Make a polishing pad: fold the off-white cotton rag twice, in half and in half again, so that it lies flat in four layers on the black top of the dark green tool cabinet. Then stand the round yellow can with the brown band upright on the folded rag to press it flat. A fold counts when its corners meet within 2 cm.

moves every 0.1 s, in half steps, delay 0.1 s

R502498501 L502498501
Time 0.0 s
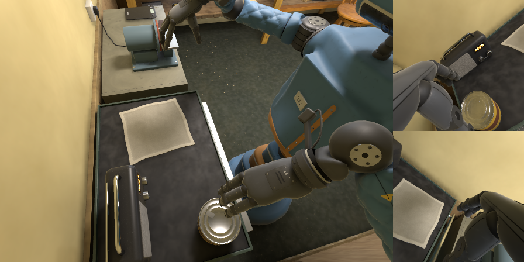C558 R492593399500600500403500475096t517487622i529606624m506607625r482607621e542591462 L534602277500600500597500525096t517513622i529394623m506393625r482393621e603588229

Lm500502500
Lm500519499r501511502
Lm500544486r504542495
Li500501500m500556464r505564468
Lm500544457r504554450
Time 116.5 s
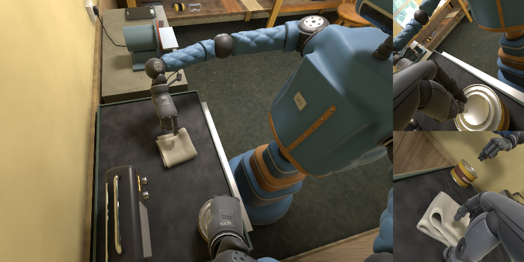C558 R480650352496597477537480409033t517512624i527580625m506544575r487540567e532611425 L523626266500600500490500401000t513458622i524450625m506456569r487459561e590595237

R494454559504514499500
R497458575504516499500
R498460589504520499500e514482575
R502466596504522499500e520482581
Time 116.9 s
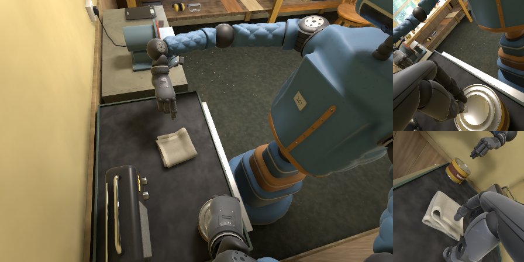C558 R478641366494598481527483405033t517512624i527580625m506544575r487540567e533608437 L523626266500600500490500401000t513458622i524450625m506456569r487459561e590595237

R508476598503524499500e528490584
R515488596503524497500
R518494593503524497500
R517498578503520499500
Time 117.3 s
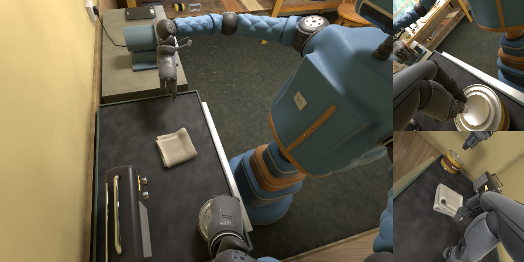C558 R480637387492598484509485401033t517512624i527580625m506544575r487540567e540605457 L523626266500600500490500401000t513458622i524450625m506456569r487459561e590595237

R513498558503514499500
R510498533503508499500
R504498512
hold
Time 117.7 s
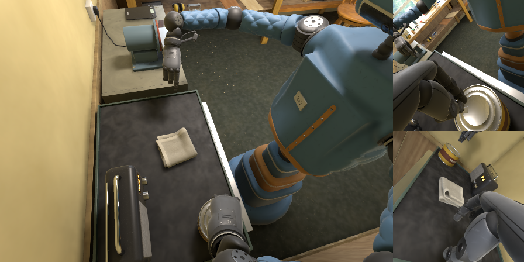C558 R482637398491599487499487401033t517512624i527580625m506544575r487540567e547605468 L523626266500600500490500401000t513458622i524450625m506456569r487459561e590595237

hold
hold
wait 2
R501498496
hold
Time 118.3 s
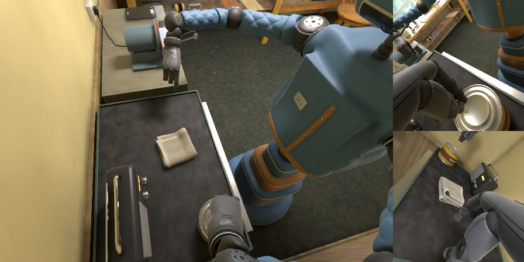C558 R482637398491599487499487401033t517512624i527580625m506544575r487540567e547605468 L523626266500600500490500401000t513458622i524450625m506456569r487459561e590595237

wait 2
Lt502499500i500499500
Lt500510502i502479504m500499507r500501503
Lt499540503i505451501m500483533r500498523
Lt499564493i507430488m500444545r498467550
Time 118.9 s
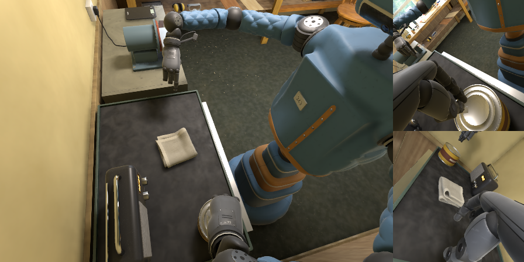C558 R482637397491599487499487401033t517512624i527580625m506544575r487540567e546605468 L523626266500600500490500401000t514459622i524446626m506456570r487459562e590595237

Lt501564486i507438479m500420532r494427546
Lt503546481i504462480m500433510r493419524
Lt503524485i502486490r494435494
Lt502512490i501494494m500485494
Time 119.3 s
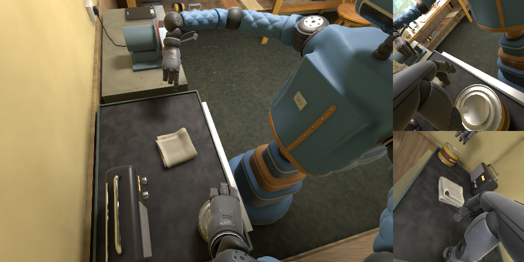C558 R482637397491599487499487401033t517512624i527580625m506544575r487540567e546605468 L523626266500600500490500401096t514525616i531373611m506386614r483400616e590595237

Li500498498m500491496r499489493
Lt501501499i500500498r500497498
R496500501500502500500 L504508501
R485508499500508500500 L506526502
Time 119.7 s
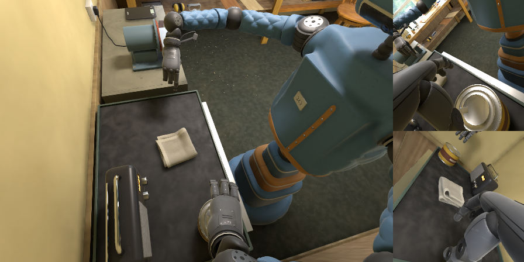C558 R482637397491599487499487401033t517512624i527580625m506544575r487540567e546605468 L523626266500600500490500401096t516537606i532369607m506370608r480370604e590595237

R477516498500512500500 L508544501502498501500
R471520498500516500500 L509558499
R471520498500516500500 L507558498
R477516500500512500500 L504550501e499518502
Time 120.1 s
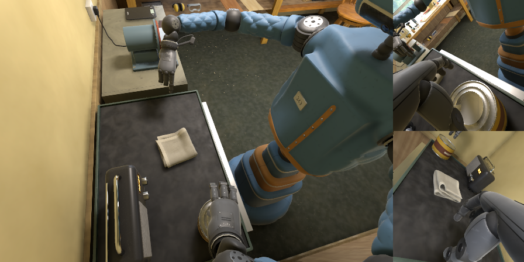C558 R476641397490599488491487401033t517512624i527580625m506544575r487540567e545606466 L524635266500600500491500400096t517537607i532370606m506369608r480370604e592600236

R483512500500510500500 L502542501
R487510502500510500500 L504536501
R491506501 L504526501
R496500499499502502500
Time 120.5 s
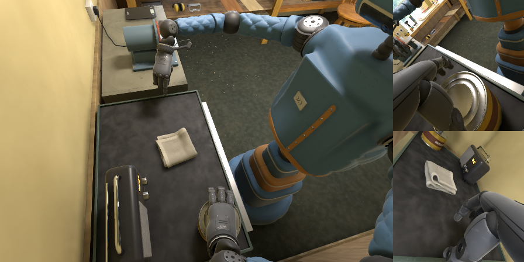C558 R472644397490599488483487402033t517512624i527580625m506544575r487540567e544607464 L524646266500600500490500400096t517537607i532370606m506369608r480370604e593604236

L503500499
hold
hold
Lt501494506i499505505m500504506r501504506
Lt502485511
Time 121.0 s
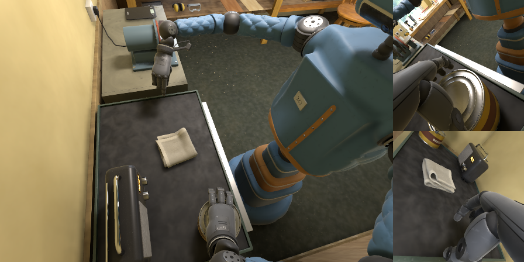C558 R471645397489599488482486403033t517512624i527580625m506544575r487540567e544608463 L524647266500600500490500400096t517537607i532370606m506369608r480370604e593605236

Lt503479514i499505505m500504506r501504505
Li499505505m500505506r501507506
Lt502485507i499505505m500505506r501508506
Lt502485504i499505504m500505505r501508506
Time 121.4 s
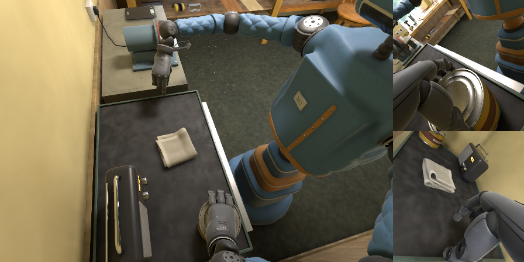C558 R471645397489599488482486403033t517512624i527580625m506544575r487540567e544608463 L524647266500600500491500400096t519520619i531376612m506374615r480374611e593605236

Li499506504m500505505r501510506
Lt501491502m500506505r501509505
Li499506504m500506505
Lm500506505r501509504
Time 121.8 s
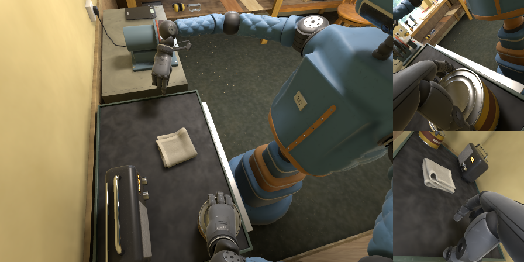C558 R471645397489599488482486403033t517512624i527580625m506544575r487540567e544608463 L524647266500600501490501400096t521510622i531378615m506378621r481384618e593605236

Lt499494502i500503503m500508505r501511504
Lt499493502m500510504r501513504
Lt497496501i499512506m500515502r501506502
Lt496485503i498519508m500518502r500506502
Lt497469504i498525509m500520502r500507502
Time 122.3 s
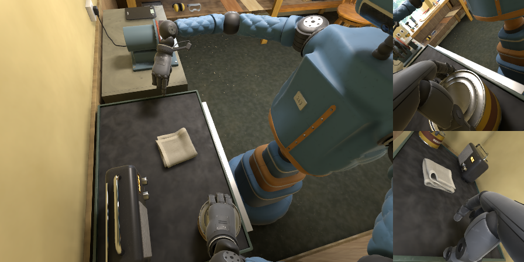C558 R471645397489599488482486403033t517512624i527580625m506544575r487540567e544608463 L524647267500600502490502400096t521514621i531380617m506382624r482389620e593605236

Lt499461504i499523507r500507502
Lt501462504i499521507m500518502
Lt501465504i499521506r500507502
Lt502465504i499520507r500507502
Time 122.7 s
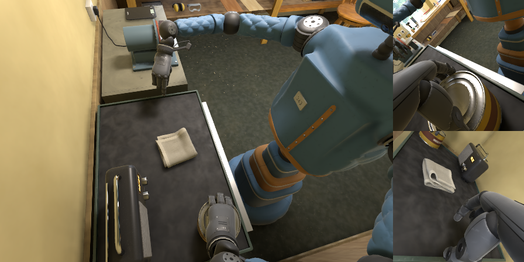C558 R471645397489599488482486403033t517512624i527580625m506544575r487540567e544608463 L524647266500600502491502400096t519513620i530385619m506385623r482390620e593605236

hold
hold
L501484504
L497466509i499520507r499506502
L491448520497498501500i499519506r499505501
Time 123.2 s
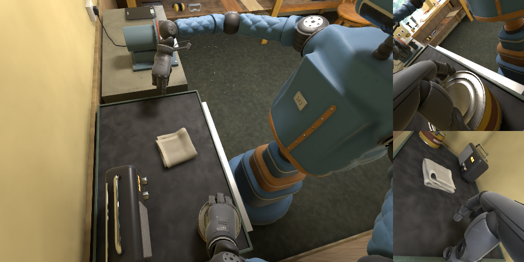C558 R471645397489599488482486403033t517512624i527580625m506544575r487540567e544608463 L524646266500600502491502400096t520514621i530385619m506385623r482391620e593604236

L486442533497496501500t502463504i499519506r499505501
L475444553497490501500i499519506r499505501
L463452568499484502500i499518506r499505501e461474531
L457458578500480500500i499518506m499518503r499504501
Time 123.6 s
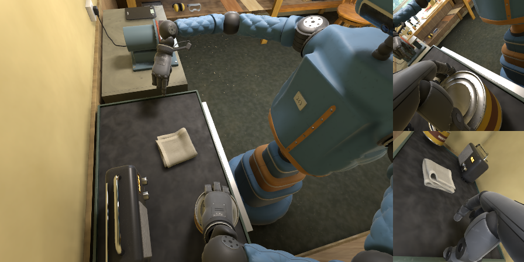C558 R471645397489599488482486403033t517512624i527580625m506544575r487540567e544608463 L520636273500600500494500400096t521514621i530385619m506385623r482391620e589600239

L455464584500480500500i499518506r499504501
R504498501 L456472588499480502500t500463503i499518506m499519503r499504501
L456482588499478502500i499518506r499504501
L454488588499478502500i499518506m499519503r499504501e459490556
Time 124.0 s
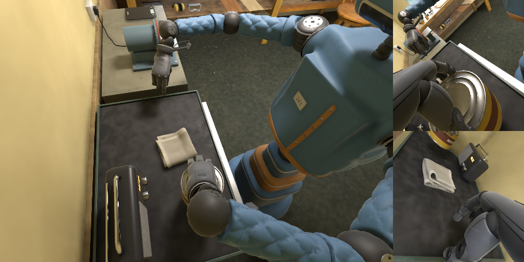C558 R471645397489599488482486403033t517512624i527580625m506544575r487540567e544608463 L510630291501600499509499400096t521513621i530385618m506385623r482391620e580596247

L452492587499478502500i500518506m499520503r499504501e460486560
L454494588499478502500i500518506m499520503r499505501e460488564
L455496586500478500500i500518506m499521503r499505501e465492570
L455494586499478502500i500518506m499521503r499505501e464488577
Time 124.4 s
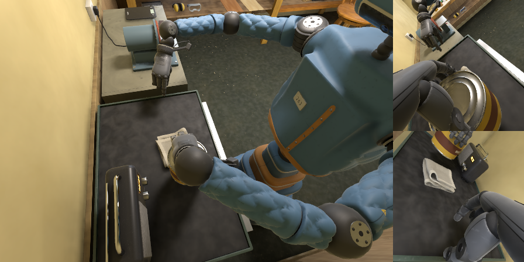C558 R471645397489599488482486403033t517512624i527580625m506544575r487540567e544608463 L499629310501600498526498404096t521512621i530384618m506384623r482390619e572594260

L456498582499480502500i500518506m499521503r498504501e469490580
L465508568499486502500i500518506m499521503r498504501e473496575
L473518552501492503500i500517506r498504501e479504565
L481520536501496503500t500463503i500517506r498504501e485508554
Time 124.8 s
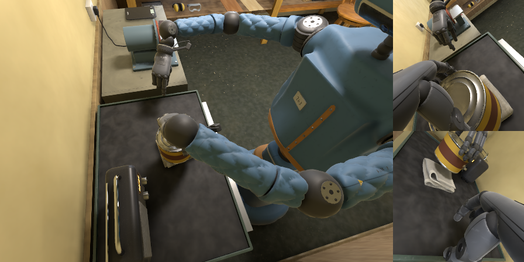C558 R471645398489599488482486403033t517512624i527580625m506544575r487540567e544608463 L489631328502600498540497408096t521512621i530384618m506384623r482390619e565592276

L489520524i500517506r498504501e491510543
L498510512i500517506r498504501e495506526
Li500516506r498504501e498502512
Li500516506r498504501
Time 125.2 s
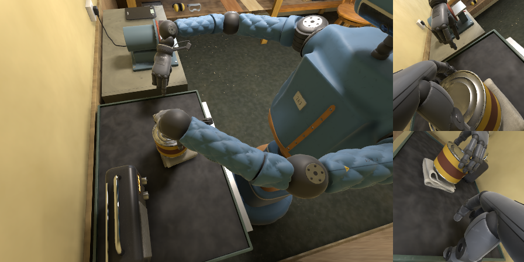C558 R471645397489599488482486403033t517512624i527580625m506544575r487540567e544608463 L485636334501600498541498409096t521512621i530384618m506384623r482390619e563594283

Li500516506r498504501
Li500516506r498504501
Li500516506r498504501
L505494498i501516506r498503501
L508494496i501516506m499522504r498503501
Li501515506m499522504r498504501
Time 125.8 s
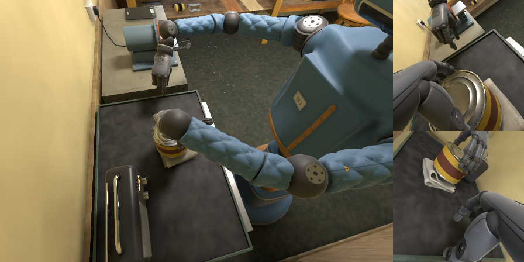C558 R471645397489599488482486403033t517512624i527580625m506544575r487540567e544608463 L485636334501600498541498409096t521512621i530384618m506384623r482390619e563594283

Li501515506r498504501
Li501515506r498504501
Li501515506r498504501
L505496498i501515506r498504501
L505500498i501515506r498504501
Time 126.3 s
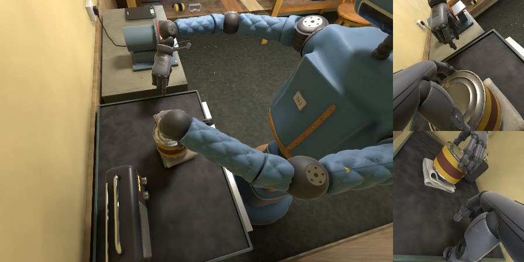C558 R471645397489599488482486403033t517512624i527580625m506544575r487540567e544608463 L486636334501600498541498409096t521512621i530383618m506384623r482390619e563594283

L507506498i501515506r498504501
L508506501i501515506r498504501
L510504501i501514506r498504501
L514502503i501514506r498504501
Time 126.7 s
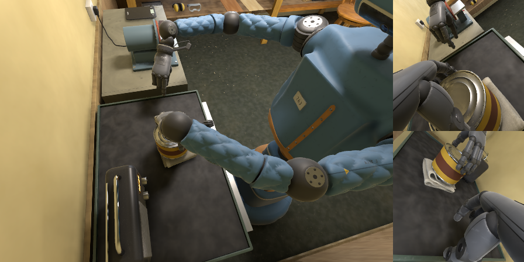C558 R471645397489599488482486403033t517512624i527580625m506544575r487540567e544608463 L486638334501600498541498409096t521512621i530383618m506384623r482390619e563595282

L516500503t499463503i501514506r498504501
L516498503i501514506r498504501
L514496503i501514506r498504501
L512496502t500463503i502514505r498504501
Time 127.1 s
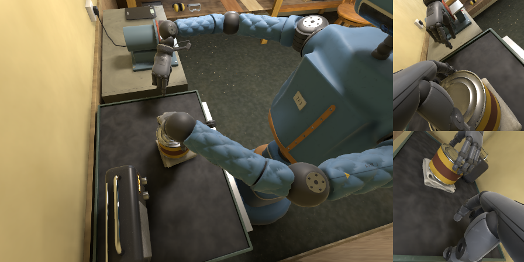C558 R471645397489599488482486403033t517512624i527580625m506544575r487540567e544608463 L488639335501600498541498409096t520512621i530382618m506384623r482389619e564597279

L510496501t501463503i502514505m499523504r498504501
L508494501i502513505m499523504r497504501
Li502513505m499523504r497504501
Li502512505m499523504r497504501
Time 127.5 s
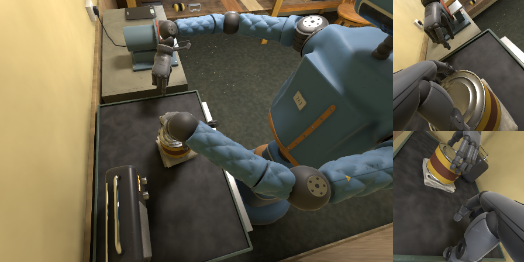C558 R471645397489599488482486403033t517512624i527580625m506544575r487540567e544608463 L490640336501600498541498409096t520512621i530383618m506384623r482389618e564597278

Li502512505m499523504r497504501
L504494499i502513505m499523504r497504502
L508496501i502513505m499523504r497504502
L510496501i502513505m499523504r497504502
L511496500i502512505m499523504r497506502
